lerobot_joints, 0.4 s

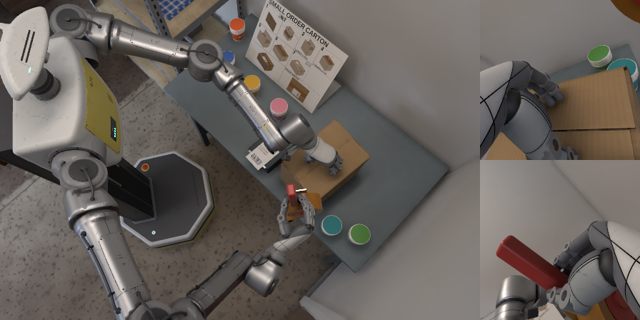R joints 66 90 -108 109 69 50 89, 602 -361 414, 16 99 -7, 98 -14 17, 16, tips 16 32 134, 25 65 135, 7 65 135, -11 64 131. L joints 78 -2 -81 47 56 -43 42, 742 -233 220, 2 -2 -100, -81 59 -3, 73, tips 12 -7 134, 25 -96 135, 7 -97 135, -11 -96 131. Torso joints 868. Base. Camera 477 -539 1374, 0 32 -95, 98 -21 -7
{"right_j1.pos": 65.6, "right_j2.pos": 89.9, "right_j3.pos": -108.2, "right_j4.pos": 108.9, "right_j5.pos": 69.1, "right_j6.pos": 50.2, "right_j7.pos": 89.4, "right_grip.pos": 15, "right_thumb_x.pos": 15.6, "right_thumb_y.pos": 32.4, "right_thumb_z.pos": 133.8, "right_index_x.pos": 25.4, "right_index_y.pos": 64.6, "right_index_z.pos": 135.4, "right_middle_x.pos": 6.5, "right_middle_y.pos": 64.6, "right_middle_z.pos": 135.4, "right_ring_x.pos": -11.5, "right_ring_y.pos": 64.0, "right_ring_z.pos": 131.0, "left_j1.pos": 78.1, "left_j2.pos": -1.8, "left_j3.pos": -81.5, "left_j4.pos": 47.3, "left_j5.pos": 55.6, "left_j6.pos": -43.0, "left_j7.pos": 41.9, "left_grip.pos": 70, "left_thumb_x.pos": 11.5, "left_thumb_y.pos": -7.5, "left_thumb_z.pos": 133.9, "left_index_x.pos": 24.7, "left_index_y.pos": -95.7, "left_index_z.pos": 135.3, "left_middle_x.pos": 6.7, "left_middle_y.pos": -96.7, "left_middle_z.pos": 135.4, "left_ring_x.pos": -11.5, "left_ring_y.pos": -96.1, "left_ring_z.pos": 131.2, "t1.pos": 867.8, "forward.pos": 0.0, "left.pos": 0.0, "turn_left.pos": 0.0}

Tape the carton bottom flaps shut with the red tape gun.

{"right_j1.pos": 69.3, "right_j2.pos": 83.2, "right_j3.pos": -103.9, "right_j4.pos": 97.9, "right_j5.pos": 71.9, "right_j6.pos": 44.8, "right_j7.pos": 95.4, "right_grip.pos": 1, "right_thumb_x.pos": 14.6, "right_thumb_y.pos": 64.4, "right_thumb_z.pos": 120.8, "right_index_x.pos": 21.7, "right_index_y.pos": 45.2, "right_index_z.pos": 127.5, "right_middle_x.pos": 6.5, "right_middle_y.pos": 55.3, "right_middle_z.pos": 131.1, "right_ring_x.pos": -11.4, "right_ring_y.pos": 59.4, "right_ring_z.pos": 129.3, "left_j1.pos": 77.3, "left_j2.pos": -1.9, "left_j3.pos": -81.8, "left_j4.pos": 47.1, "left_j5.pos": 55.0, "left_j6.pos": -42.2, "left_j7.pos": 42.3, "left_grip.pos": 72, "left_thumb_x.pos": 11.5, "left_thumb_y.pos": -4.8, "left_thumb_z.pos": 133.8, "left_index_x.pos": 24.7, "left_index_y.pos": -96.1, "left_index_z.pos": 135.1, "left_middle_x.pos": 6.7, "left_middle_y.pos": -96.1, "left_middle_z.pos": 135.8, "left_ring_x.pos": -11.4, "left_ring_y.pos": -96.0, "left_ring_z.pos": 131.2, "t1.pos": 867.2, "forward.pos": 0.0, "left.pos": 0.2, "turn_left.pos": 0.0}
